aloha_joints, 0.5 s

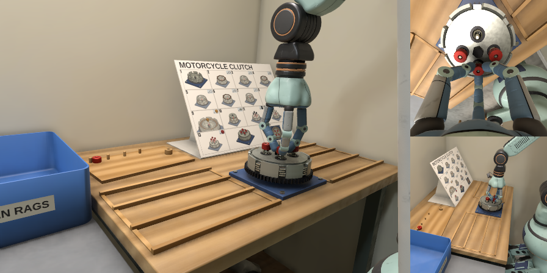R joints -8 -12 137 -2 43 167, 257 39 89, 0 1 -100, -92 -38 0, 15, tips 0 -15 147, 13 8 146, -13 8 146. Torso joints 166. Base. Camera -197 486 258, 85 -47 -24, -48 -88 4
[-0.144, -0.202, 2.399, -0.033, 0.755, 2.914, 0.10, 0.000, -0.015, 0.147, 0.013, 0.008, 0.146, -0.013, 0.008, 0.146, 0.166, 0.000, 0.000, 0.000]

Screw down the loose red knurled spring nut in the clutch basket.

[-0.146, -0.207, 2.389, -0.036, 0.773, 2.110, 0.18, 0.000, -0.020, 0.146, 0.017, 0.010, 0.146, -0.017, 0.010, 0.147, 0.166, 0.000, 0.000, 0.000]
